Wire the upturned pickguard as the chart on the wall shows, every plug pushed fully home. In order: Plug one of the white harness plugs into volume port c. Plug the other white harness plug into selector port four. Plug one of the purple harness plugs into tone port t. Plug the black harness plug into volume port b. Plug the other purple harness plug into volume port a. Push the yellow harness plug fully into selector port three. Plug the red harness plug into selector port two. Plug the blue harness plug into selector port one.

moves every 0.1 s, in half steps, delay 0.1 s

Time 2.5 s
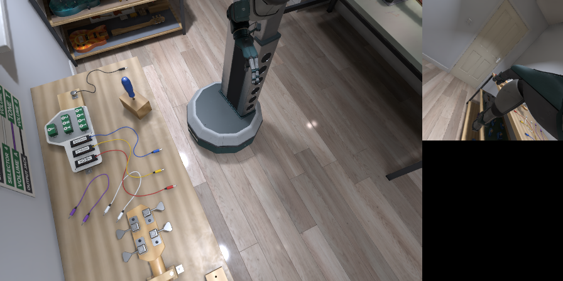C565 R545691411514588454516452414096t515488623i521606624m504606625e543594399

hold
Rm500498500
Ri498500500m500481499
Ri496500500m500456485
Ri495500500m501445462
Rm502459456
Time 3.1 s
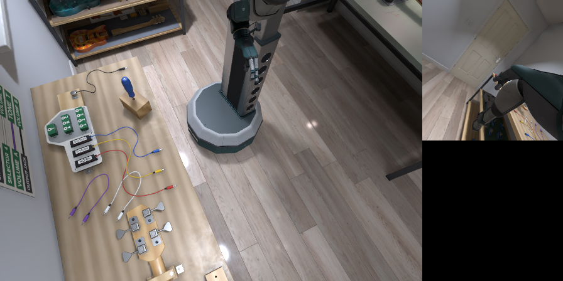C565 R545691411514588454516452414081t515488623i518606624m504562610e543594399

Ri498500500
hold
Rm501498493
Rt500501500i499499500m500500495
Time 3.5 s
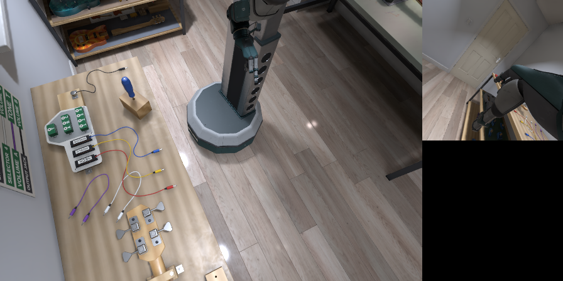C565 R545691411514588454516452414071t515488623i516605624m506543578e543594399

R493500490500502503500t500511501i499489501
R481498474500506506500t500514501
R475498468498508507500t500514499i500486496
R482498481498506504500t500511493i500487489
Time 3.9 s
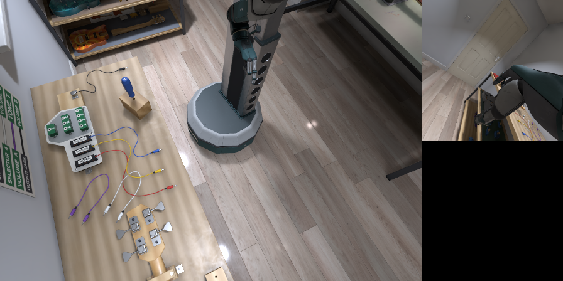C565 R542690406509588453515452413051t515501624i515592624m506544575e539591397

R493498493t500513485i501486483
Rt500511485i501489487
Rt501511489i502490493
Rt501510495i501490499
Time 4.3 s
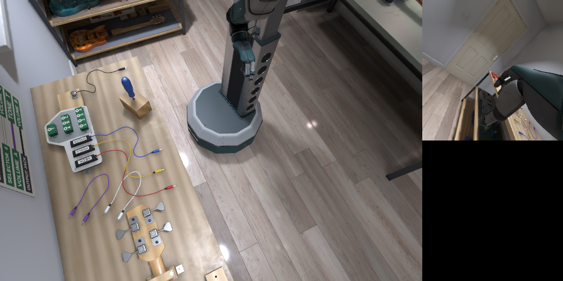C565 R541690405508588453514452413028t516516609i516575608m506544575e538590397

Rt501508498i501495500
Rt501503499i501495500
R501504501
R500510500e500512500
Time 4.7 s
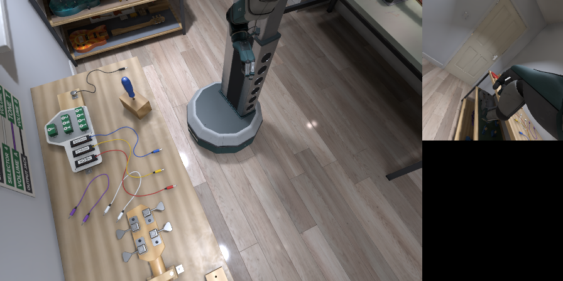C565 R541691405509588453514452413018t517523606i518568608m506544575e538590397

R500518500t500503500e500518500
R500524500e500524500
R500532500t500503500e500532500
R499538501t500500499i500498499e500540500
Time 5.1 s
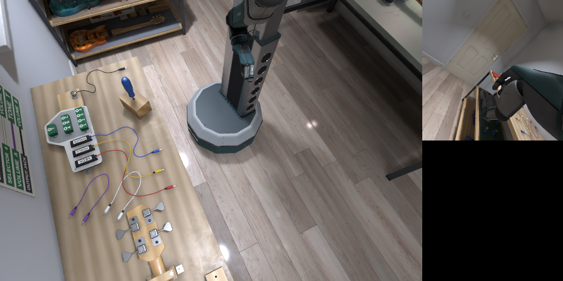C565 R541696405509588453514452413014t517526606i518567608m506544575e538596397

R500544500t500502499i500495498m500500498e500544500
R500550500t500501500i500499500m501500500e499548501
R500550500t500503499i500497499m500500498e500548503
R500542500t500500501i499502501m500500501e499542501
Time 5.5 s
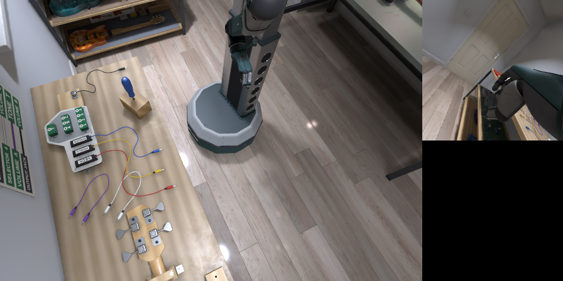C565 R541707405509588453514452413011t517528606i518565607m506543573e538606398

R499538501e500538500
R499536501e500536500
R500534500i500501500e500534500
R500534500e501534499
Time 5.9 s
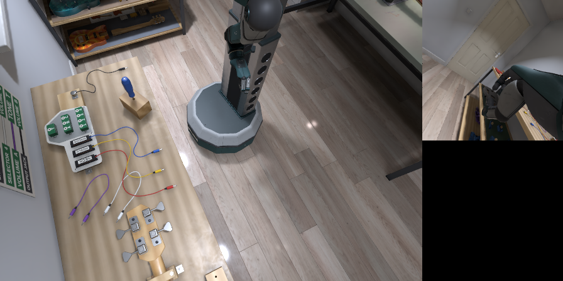C565 R541715405508588453514452413012t517528607i517566608m506543574e538614398

R500538500e500538500
R500536500e500536500
R500534500e500536500
R500538503e500540500
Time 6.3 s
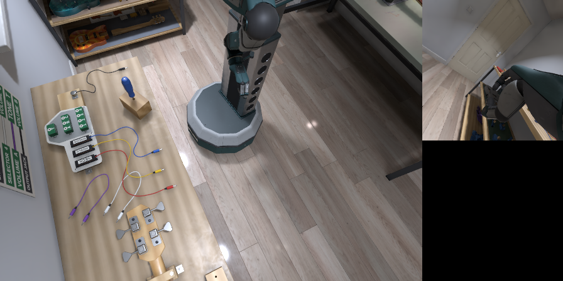C565 R541723405508588453514452413012t517527607i517566608m506543574e538622397

R499540501e500542500
R500544500e500542500
R500538500e500538500
R500536500e500536500
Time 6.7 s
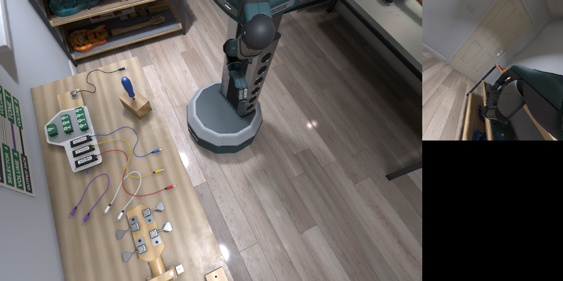C565 R541732405508588453514452413012t517527607i517566608m506543574e538631398

R500538500e500536500
R500534500e500536500
R500538500e500538500
R500536500e500538500
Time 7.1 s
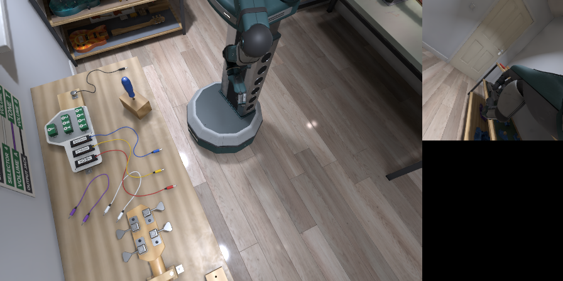C565 R541740405508588453514452413012t517527607i517566608m506543574e538640398

R500538500e500540500
R500542500e500542500
R500542500e500542500
R499540501e500540500
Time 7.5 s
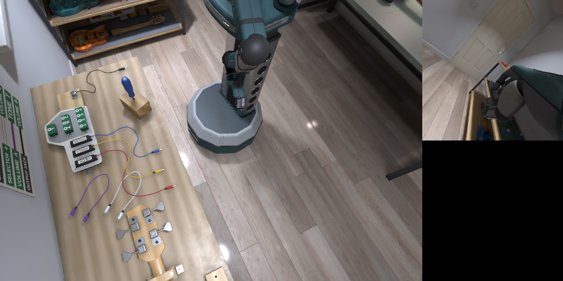C565 R541749405508588453514452413012t517527607i517566608m506543574e538649397

R499538501e500538500
R500538500e500538500
R500538500e500538500
R500538500e500538500
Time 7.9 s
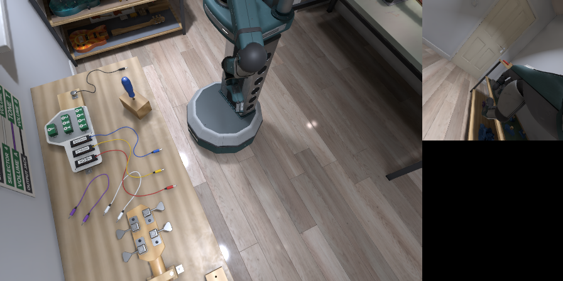C565 R541757405508588453514452413012t517527607i517566608m506543574e538657398

R500536500e500538500
R500540500e500540500
R500540500e500540500
R500538500e500538500
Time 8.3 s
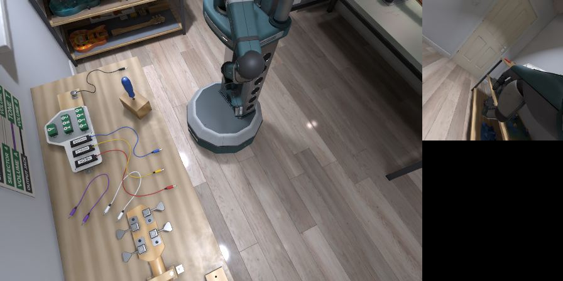C565 R541766405508588453514452413012t517527607i517566608m506543574e538666398

R500536500e500538500
R500536500e500538500
R500534500e501534499
R500526500e500530497
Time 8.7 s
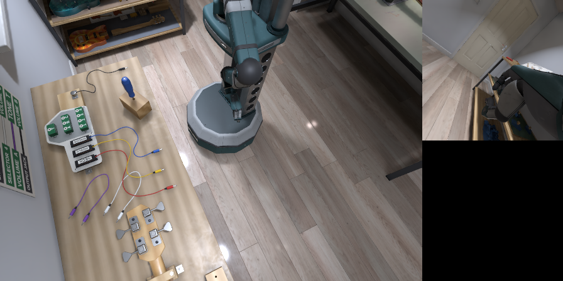C565 R541774405508588453514452413012t517527607i517566608m506543574e538674397

R500520500
R500512500e500512500
hold
hold
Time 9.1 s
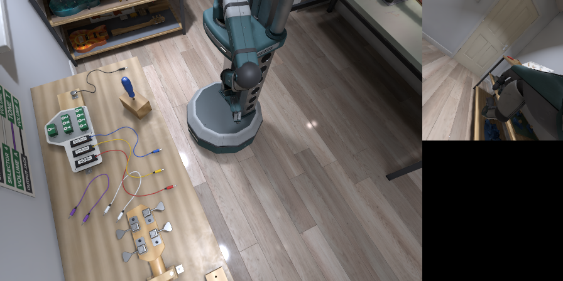C565 R541777405508588453514452413012t517527607i517566608m506543574e538677397

hold
hold
B500500502
B500500509
B500500519
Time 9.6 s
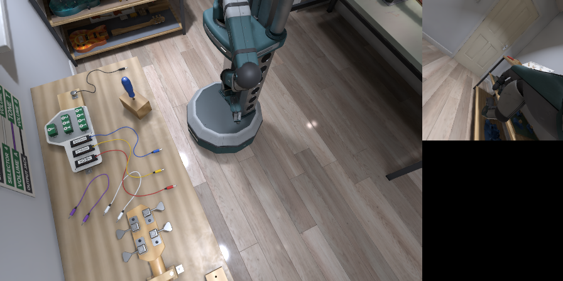C565 R542777405509588453515452413012t517527607i517566608m506543574e539677397

B500500528
B500500536
B500500544
R501500501 B500500552
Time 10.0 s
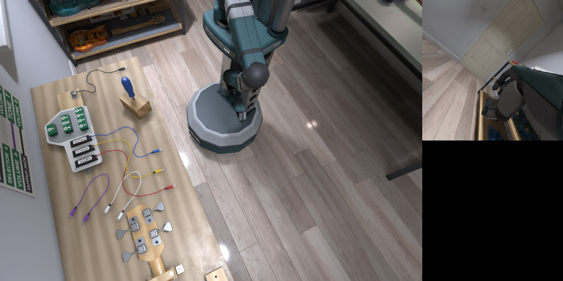C565 R550777406514588454524452415012t517527607i517566608m506543574e549677398

B500500558
B500500564
B500500570
R500500500500500500500 B500500574
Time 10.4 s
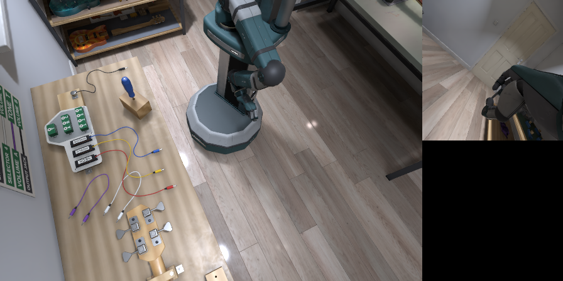C565 R566777411523588458540452422012t517527607i517566608m506543574e566677402

B500500577
B500500580
B500500581
B500500581
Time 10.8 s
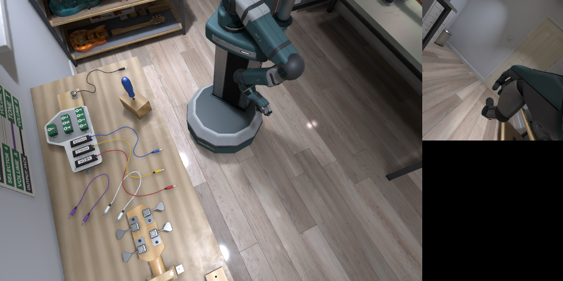C565 R583777419532588465557452433012t517527607i517566608m506543574e585677411

B500500581
B500500579
B500500576
B500500572
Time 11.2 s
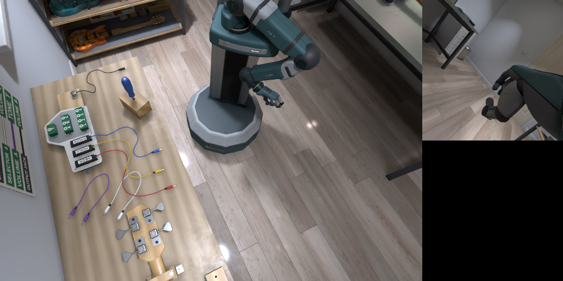C565 R598777432539588473572452449012t517527607i517566608m506543574e602677425

B500500568
B500500562
B500500555
B500500548
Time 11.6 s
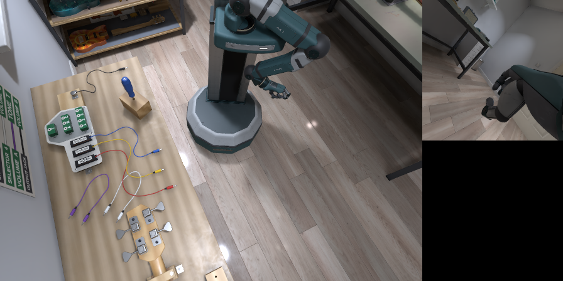C565 R607777445544588481580452464012t517527607i517566608m506543574e612677438

B500500541
B500500533
B500500523
B500500514
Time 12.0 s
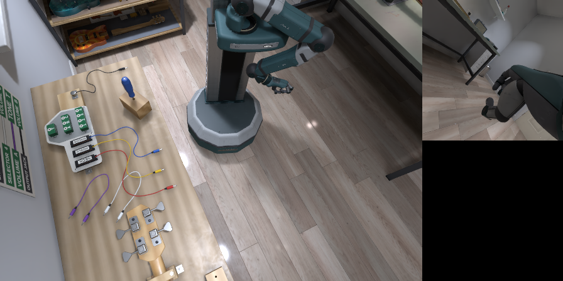C565 R611777452546588486583452472012t517527607i517566608m506543574e617677446

R499500499
B505500501
B513500500
B523500499
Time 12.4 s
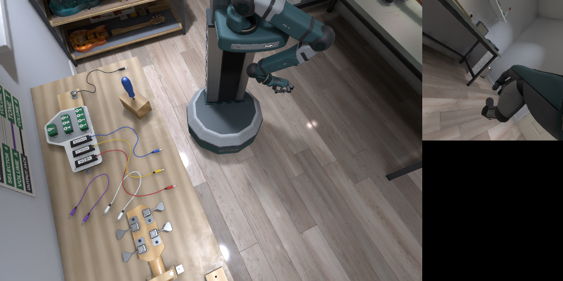C565 R611777451546588486584452473012t517527607i517566608m506543574e618677444

B532500499
B540500499
B547500499
B554500499
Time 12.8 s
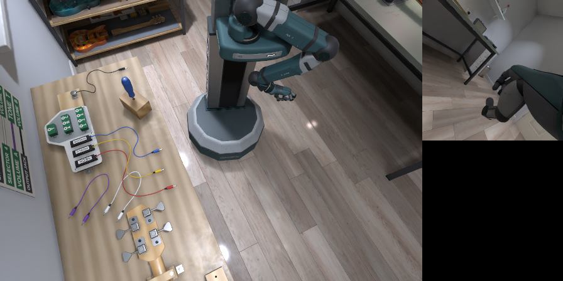C565 R613777434546588486584452473012t517527607i517566608m506543574e619677427

B559500500
B564500500
B567500499
B568500499
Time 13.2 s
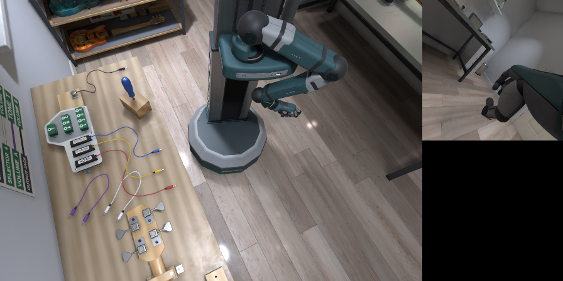C565 R615777406546588486584452473012t517527607i517566608m506543574e622677400

B568500499
B567500499
B565500499
B561500499
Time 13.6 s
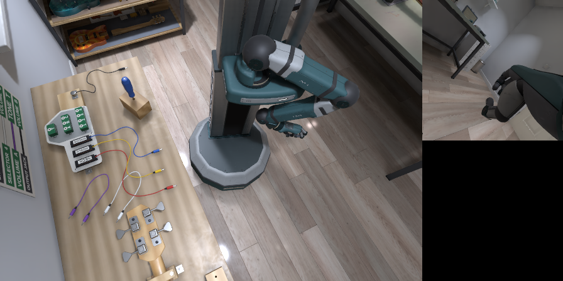C565 R618777377546588486583452472012t517527607i517566608m506543574e624677370

R500500500 B556500500
B550500500
B543500500
B535500499
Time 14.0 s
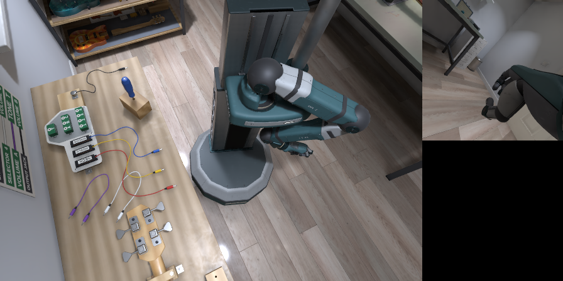C565 R620777354546588486583452472012t517527607i517566608m506543574e626677348

B527500500
B517500500
B508500500
B502500494
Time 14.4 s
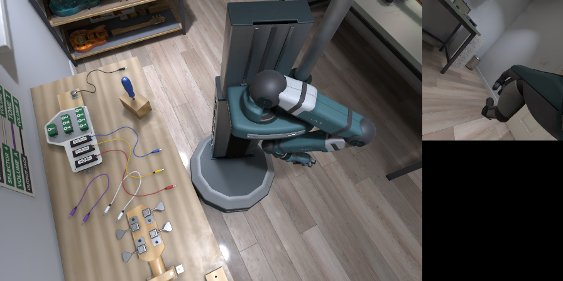C565 R621777346546588486583452472012t517527607i517566608m506543574e627677340

B499500481
B499500465
B500500451
R499500499 B500500441
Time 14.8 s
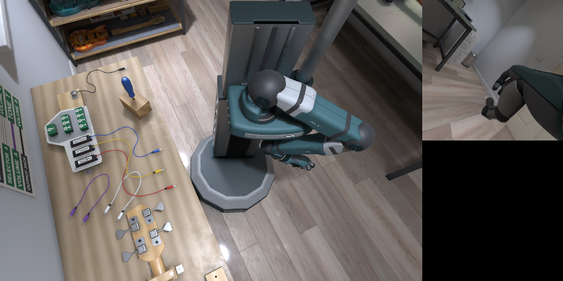C565 R617777339544588482580452465012t517527607i517566608m506543574e623677332

B500500434
R499500499500500500500 B500500430
B500500431
B500500435
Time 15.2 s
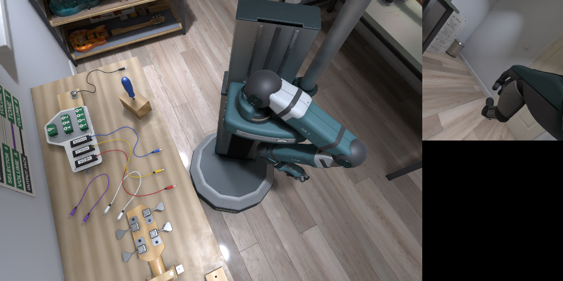C565 R607777325539588473571452449012t517527607i517566608m506543574e611677318

B500500443
B500500454
B500500468
R501500501 B500500484
